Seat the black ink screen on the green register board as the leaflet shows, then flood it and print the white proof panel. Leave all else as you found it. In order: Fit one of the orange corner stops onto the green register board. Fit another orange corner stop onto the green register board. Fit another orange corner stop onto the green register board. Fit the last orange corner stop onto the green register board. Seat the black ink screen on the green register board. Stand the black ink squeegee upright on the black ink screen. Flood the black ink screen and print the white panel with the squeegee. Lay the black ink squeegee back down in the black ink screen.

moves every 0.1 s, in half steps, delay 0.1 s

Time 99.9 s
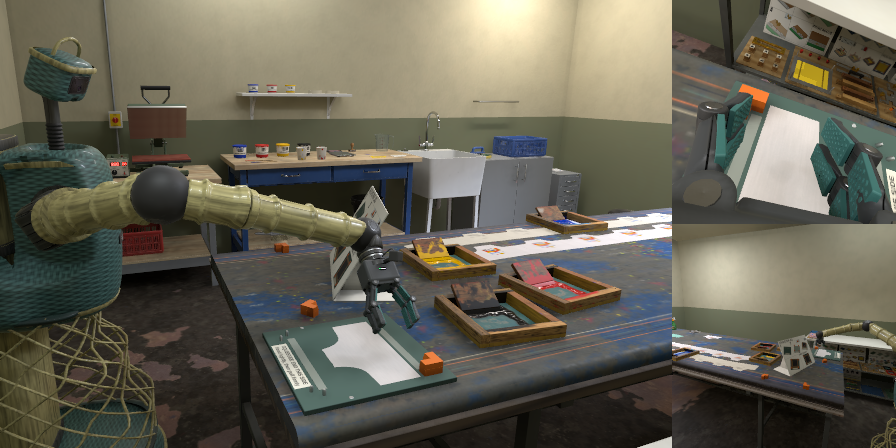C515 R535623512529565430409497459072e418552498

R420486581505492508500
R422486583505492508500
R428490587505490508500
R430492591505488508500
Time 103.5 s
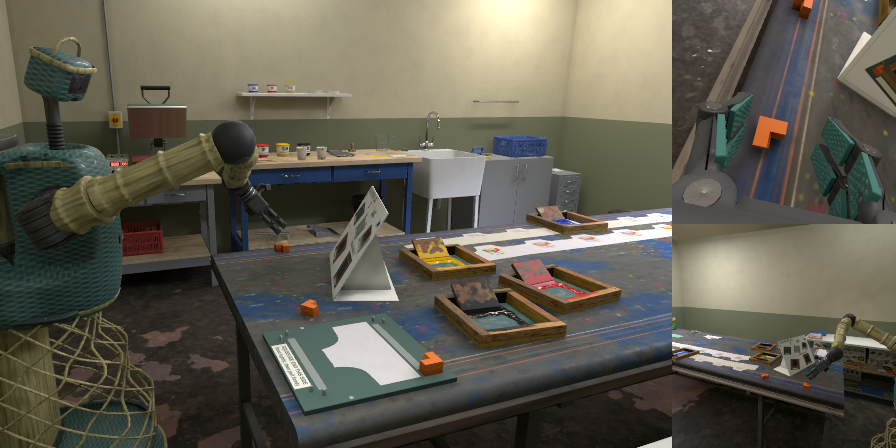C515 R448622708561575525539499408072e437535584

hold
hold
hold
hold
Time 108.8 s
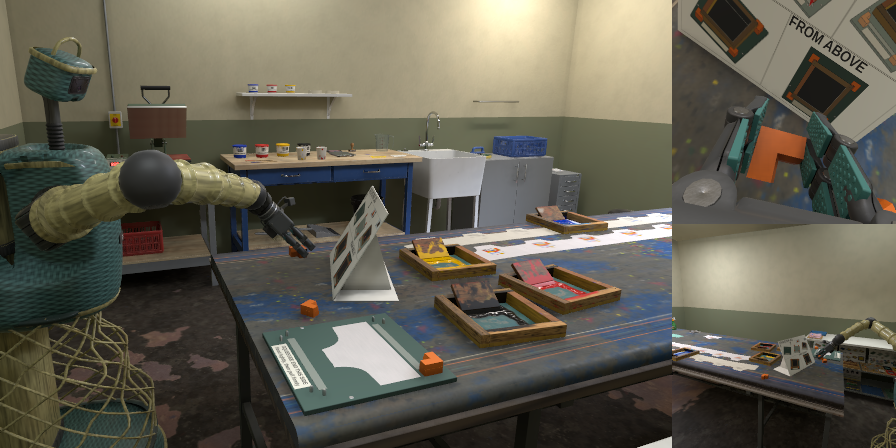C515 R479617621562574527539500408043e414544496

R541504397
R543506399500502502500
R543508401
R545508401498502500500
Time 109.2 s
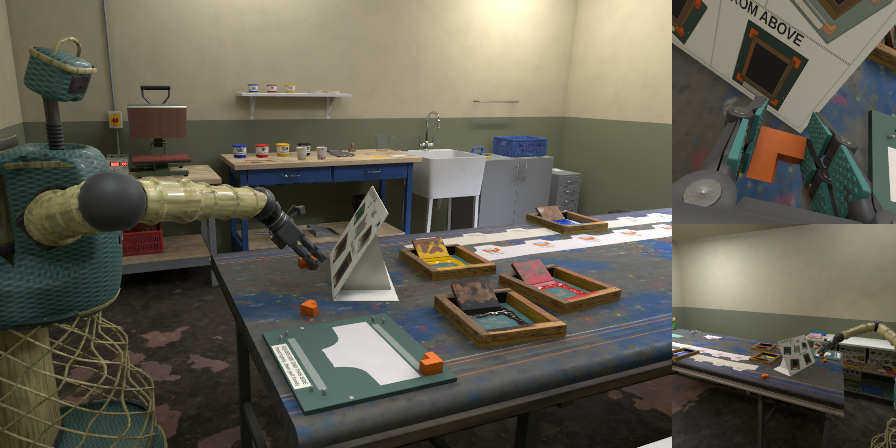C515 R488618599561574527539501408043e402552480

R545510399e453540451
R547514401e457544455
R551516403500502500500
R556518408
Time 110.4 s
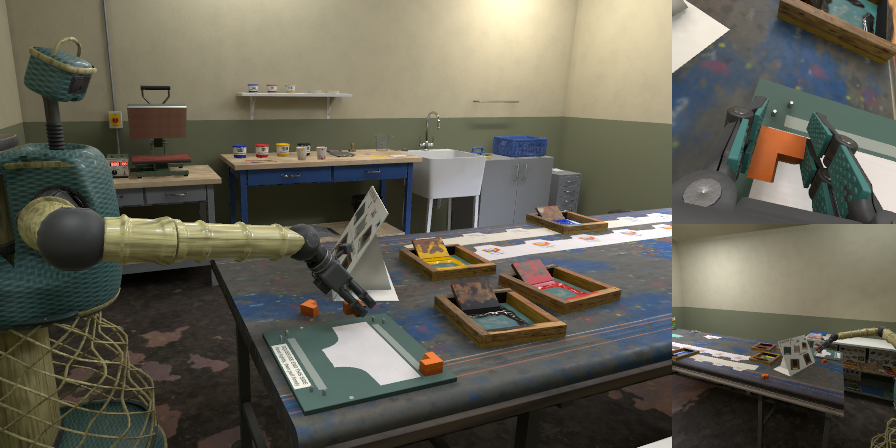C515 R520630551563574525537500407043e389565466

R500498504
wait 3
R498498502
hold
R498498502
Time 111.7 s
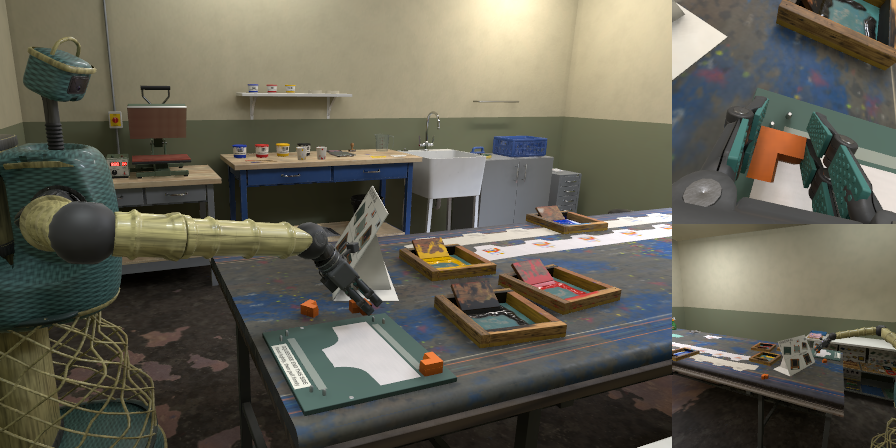C515 R526629554561575525537500407043e395563471

R543508521498502502500
R523520512
R512520507
R504516504
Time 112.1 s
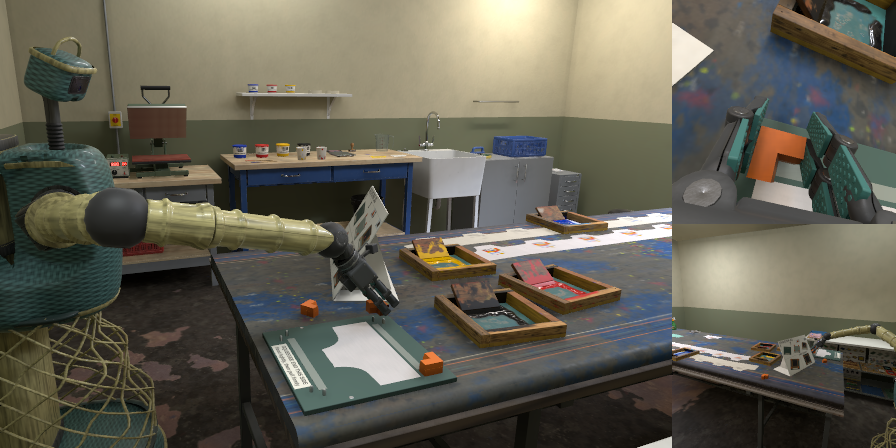C515 R535632558560577523536500407043e404559479

R498512502
R498510500
R500510500
R500514500
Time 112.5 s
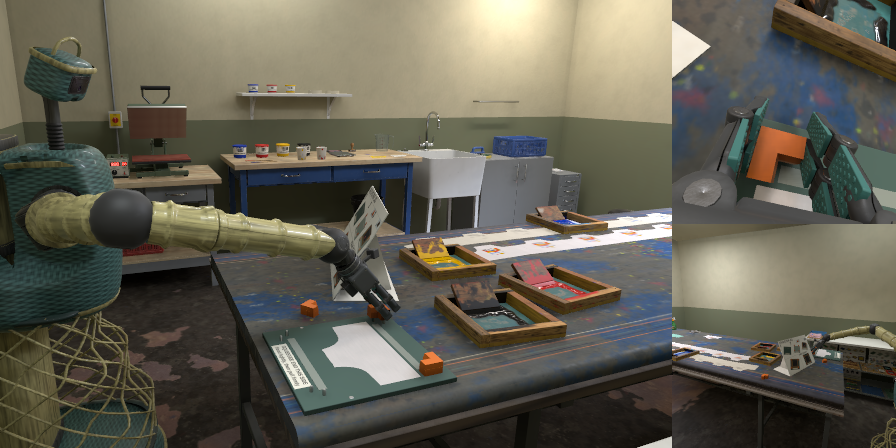C515 R536635559561576523536499407043e405560480

hold
R500514498
hold
hold
R500504498
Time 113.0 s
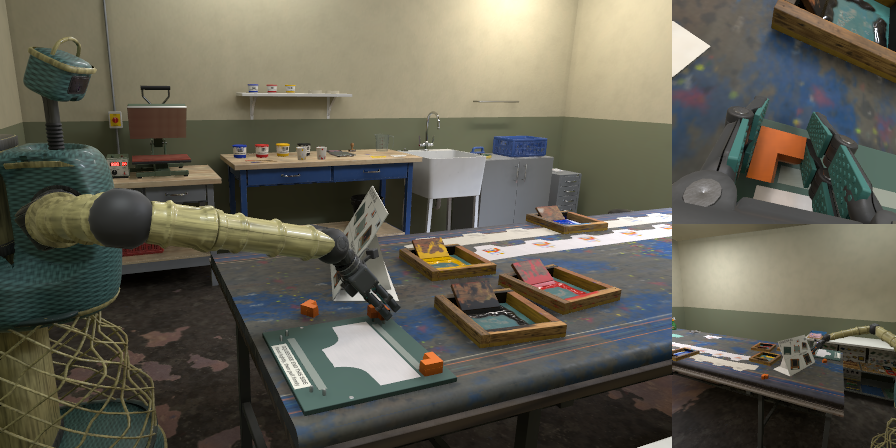C515 R536635559561576523536499407043e405560480

R500494498500500500500
R500492496
R498494498
R498502500
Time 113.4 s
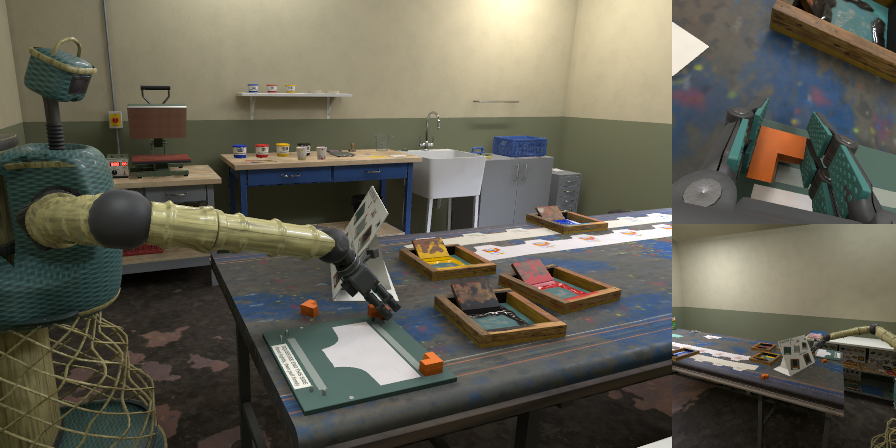C515 R536634558561576523536499407043e405560480

R500510502
R500512504e504510500
R500510502
R498506502
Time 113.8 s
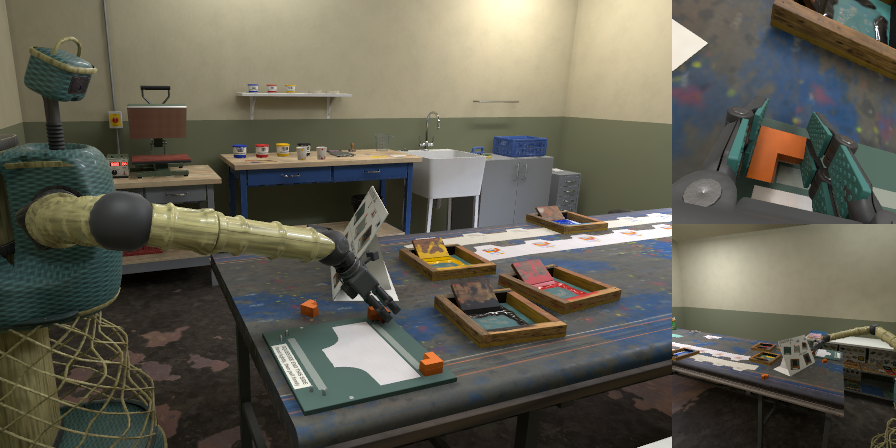C515 R536637558561576523536499407043e405562480

hold
hold
R498504502
R498508502
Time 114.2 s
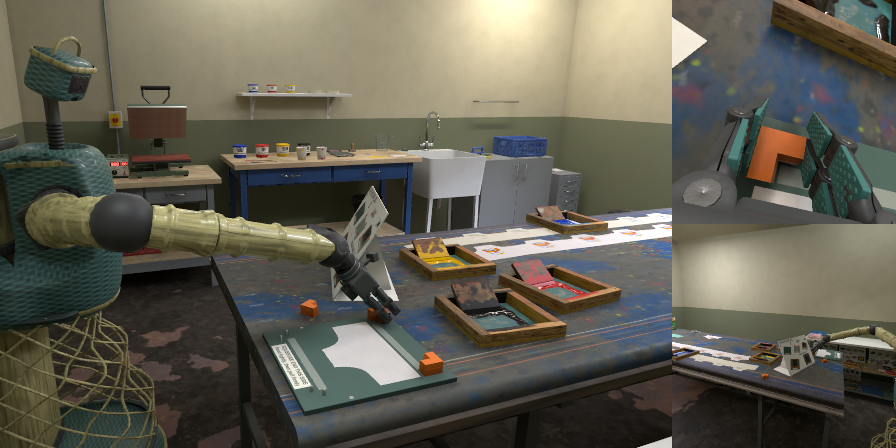C515 R536637558561576523536499407043e405562480

R498508502
R498504502500500500521
hold
R500504502
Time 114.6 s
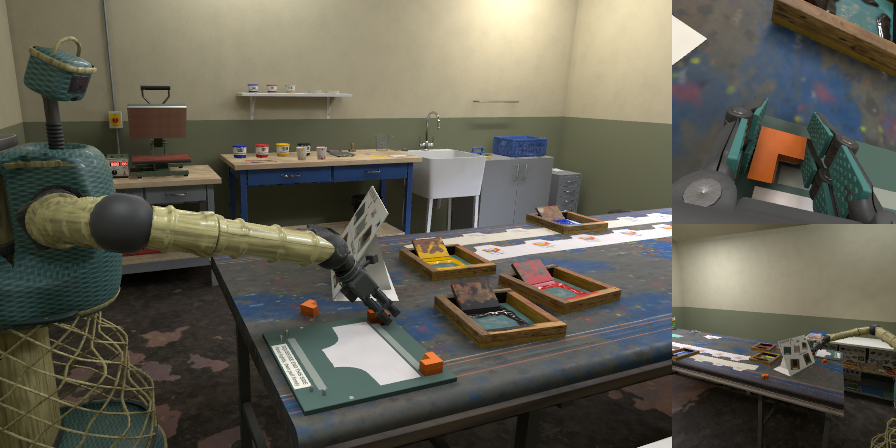C515 R536638558561576523536499407051e405562480

hold
R500496502
R498480500
R494460498
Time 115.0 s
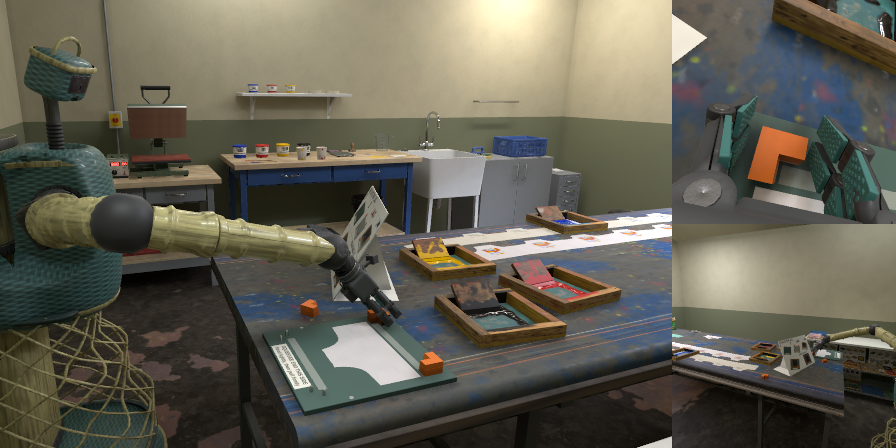C515 R536638558561576523536499407064e406562480

R488448497
R480450499500498500509
R451462507500486500500
R421478515500474500500
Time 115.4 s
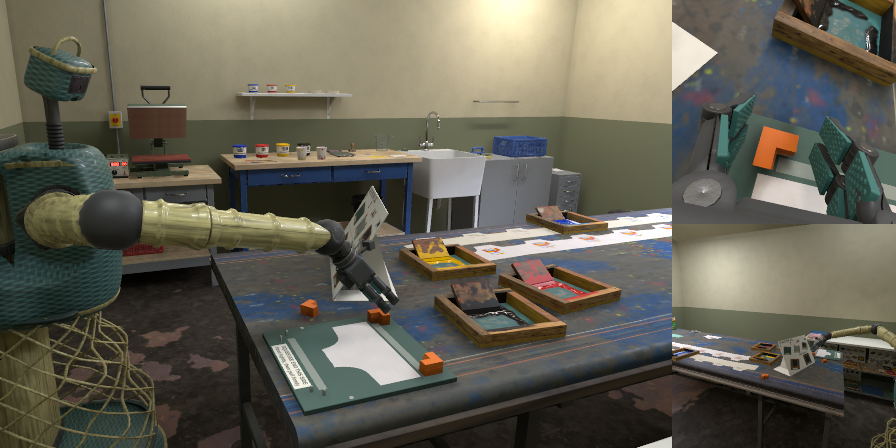C515 R530628558560576525540499408073e400560475

R407484518502470500500
R404486519502468500500
R404490521502466500500
R404490519502466500500
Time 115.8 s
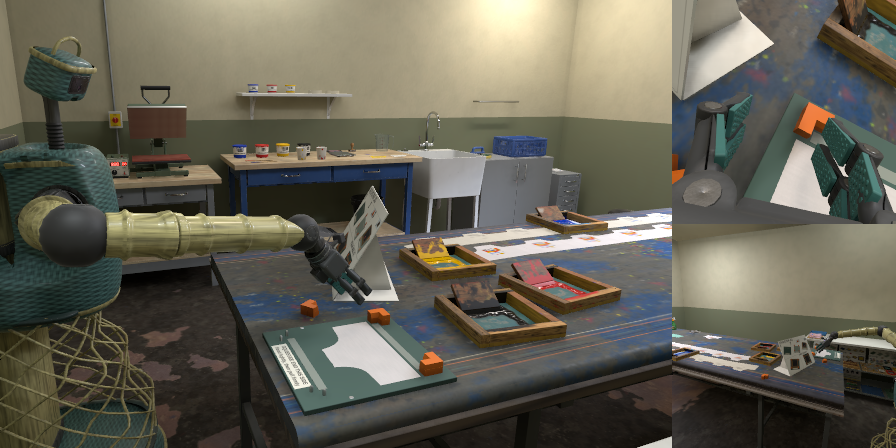C515 R512625562555575537557499418073e390564467

R404492519502466502500
R402492519502466502500
R402492519502466500500
R409494518502468500500
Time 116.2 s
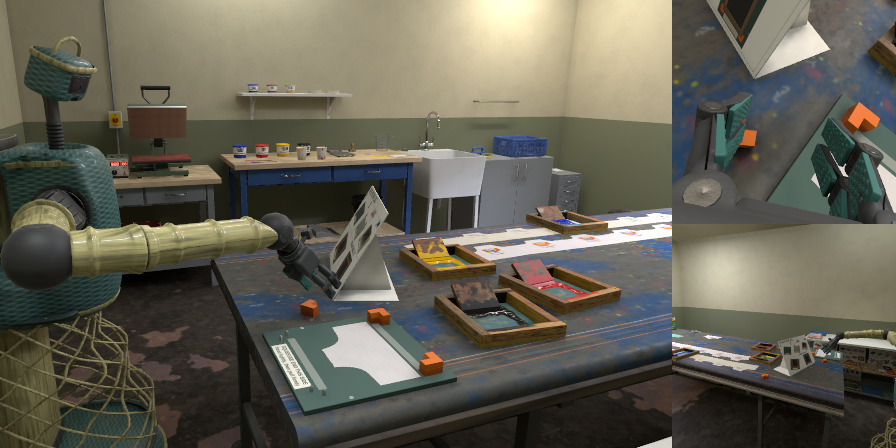C515 R489623566543574551577499437073e375573456

R443498512502480502500
R479500507
hold
R500500500
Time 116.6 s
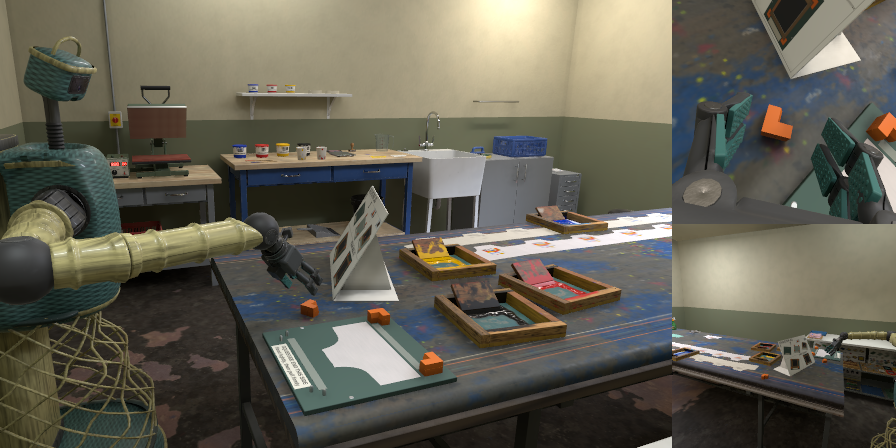C515 R482623567538574556583500444073e371576454

hold
hold
R507522515
R512544523
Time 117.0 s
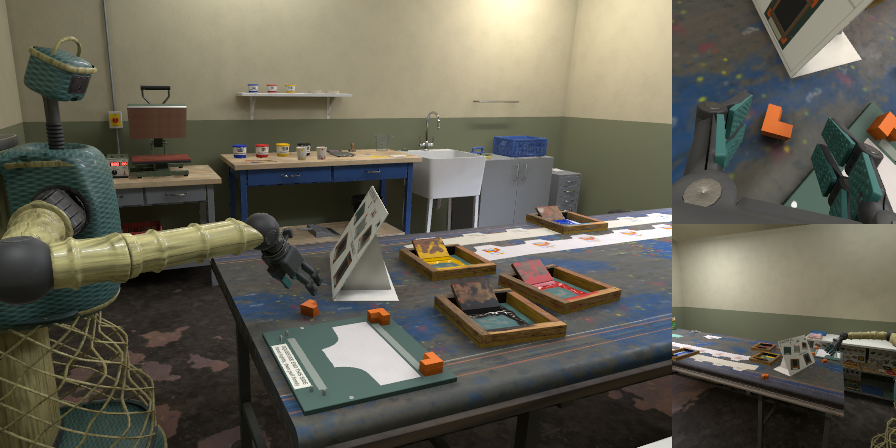C515 R482623567538574556583500444073e371576454

R514554527
R512552525
R512544523
R511540519e525502514
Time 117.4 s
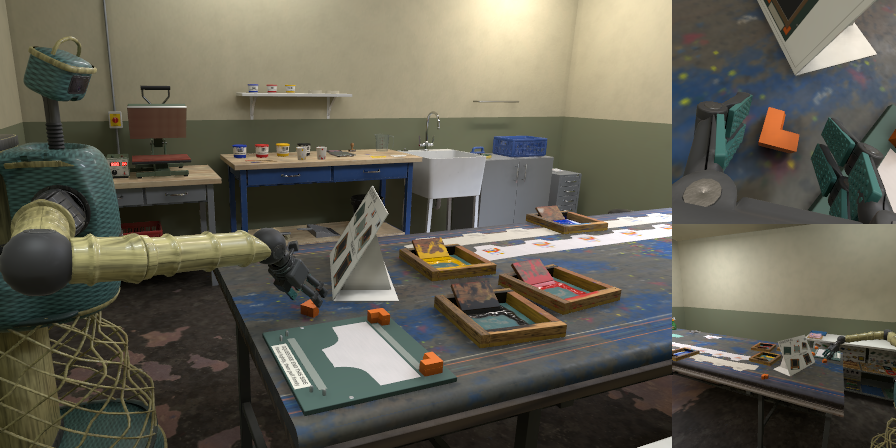C515 R485635573537574556583501444073e377574458

R509530515498498498500
R505524510
R503510508500500500500
hold
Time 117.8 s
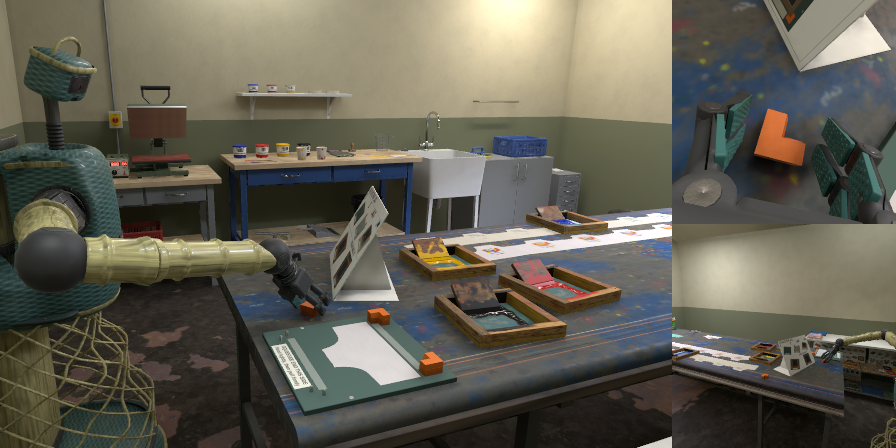C515 R487641575537575555583500445073e382573460

hold
R498500500500500500460
R500500502500500500460
R500500502500500500460
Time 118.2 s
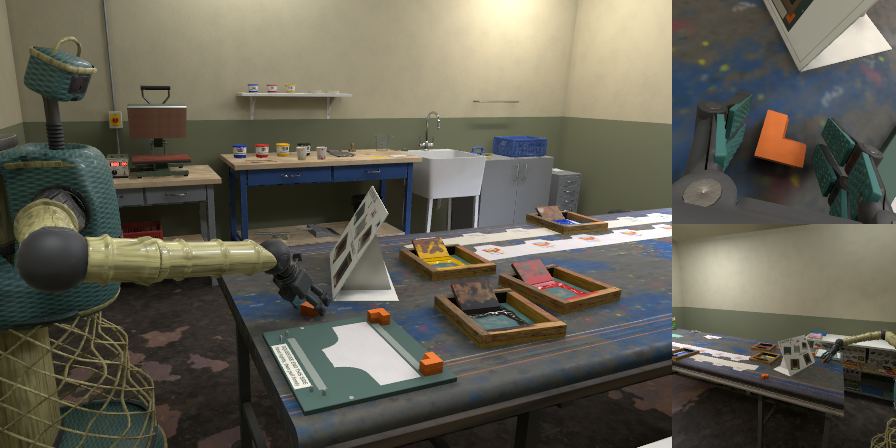C515 R487641576537574556583500444069e383573461

R500500502500500500460
R498500500500500500490
R498500498500500500490
R500500500500500500490
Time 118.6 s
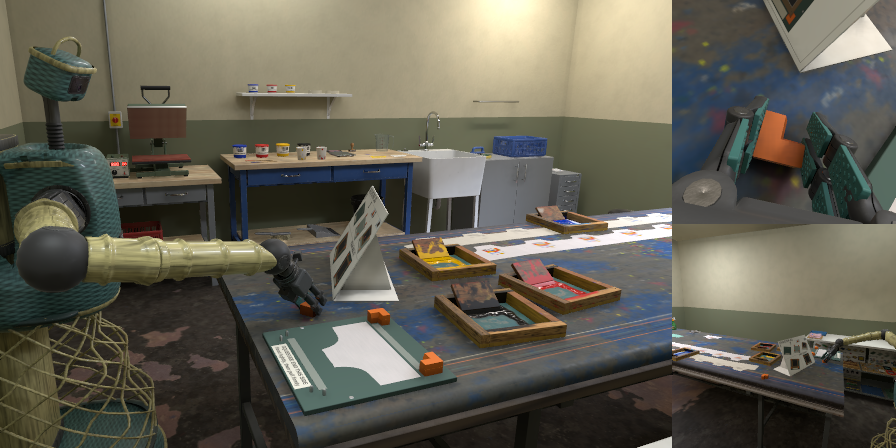C515 R487641576537574556583500444043e383573461

R500500500
hold
hold
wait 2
R500482502
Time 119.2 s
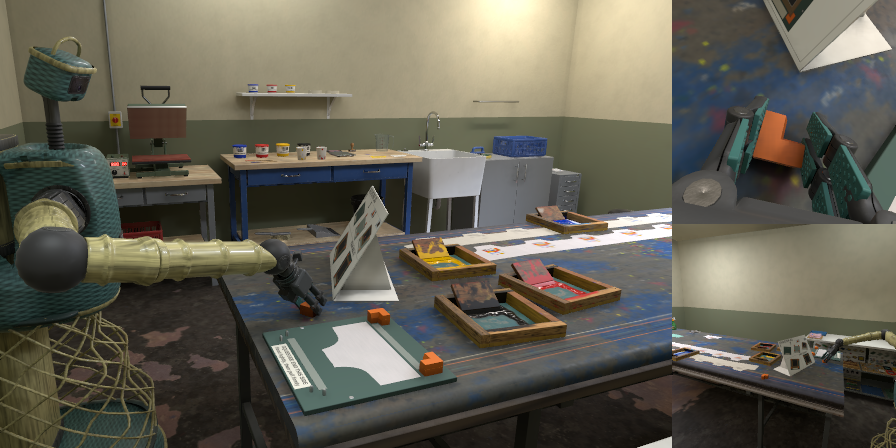C515 R487641576537574556583500444043e382573461

R500460502
R500446502
R496442498500502500500
R484438475500510500500
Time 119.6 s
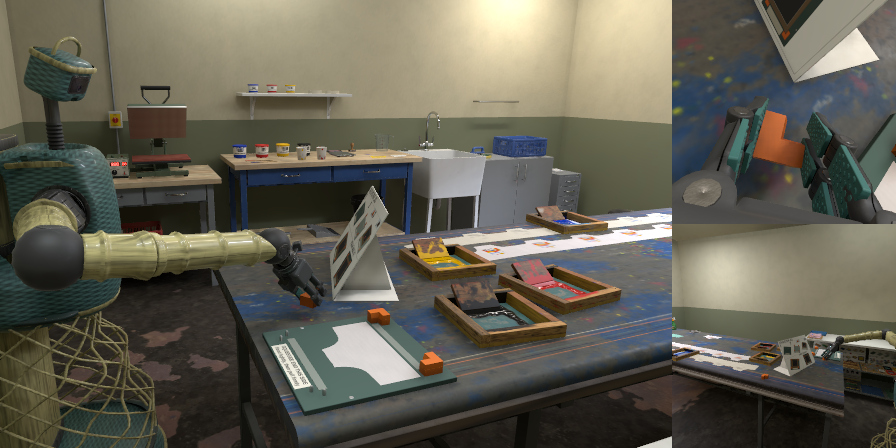C515 R487631575537574555583500444043e380572460

R467436450500518500500
R457440433500524500500
R453450427500526500500
R451464424500528500500
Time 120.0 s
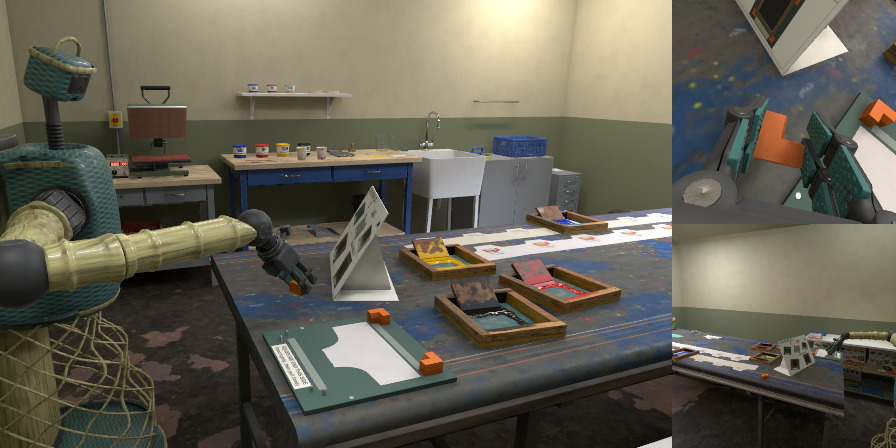C515 R480620564545574550574500433043e369577453

R449478420498530500500
R448494418498530500500
R448510416500530500500
R448526416500528502500
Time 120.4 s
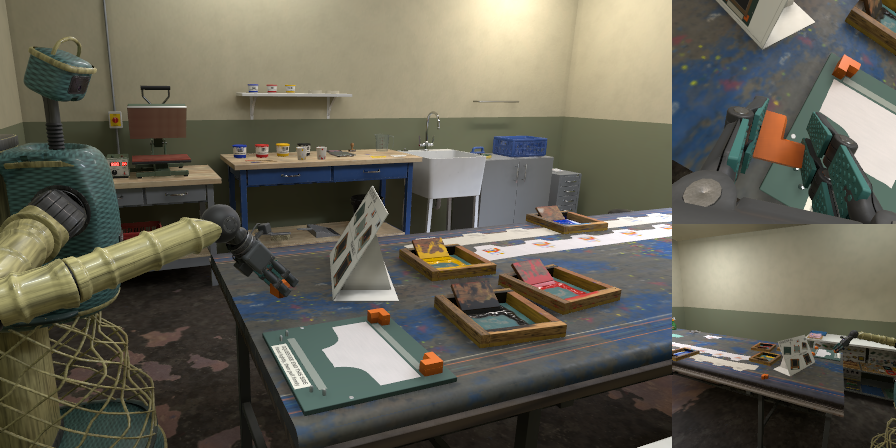C515 R469616547555574539558500419043e350593447

R449538422500526502500
R458546437498524502500
R466546448498520500500
R476532464498514500500
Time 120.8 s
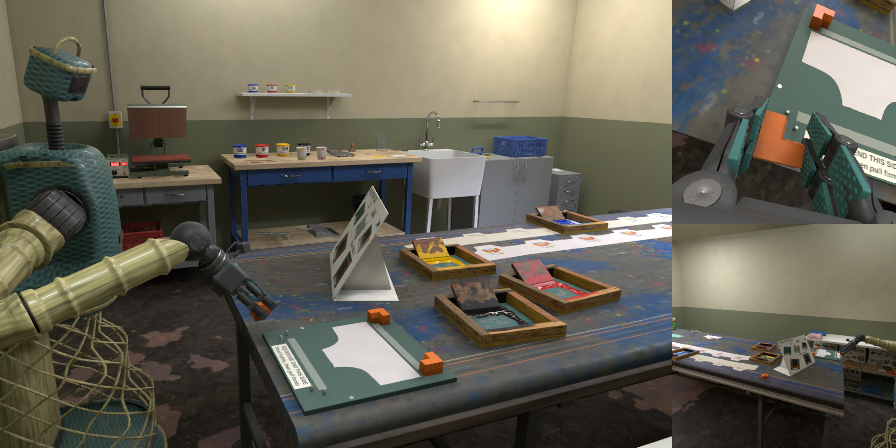C515 R459625531561574528542500409043e332610445

R483520479500508500500
R493510491500504502500
hold
hold
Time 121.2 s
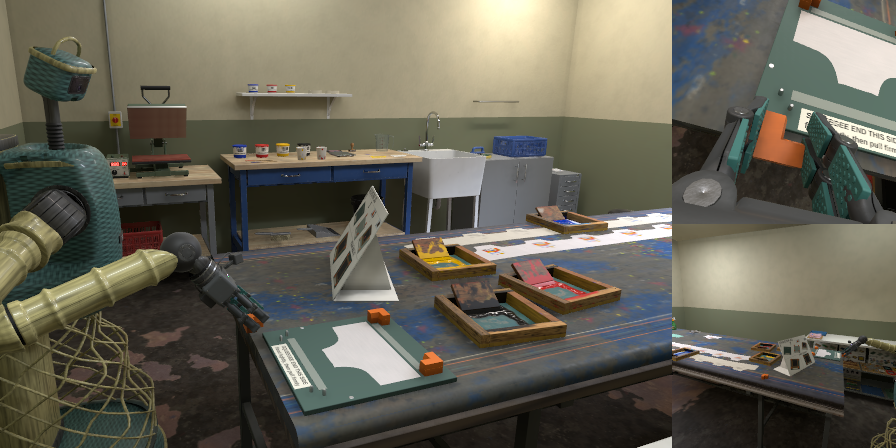C515 R457629527562574525537500407043e325615446

hold
hold
R529502514
R556504526
R572504531
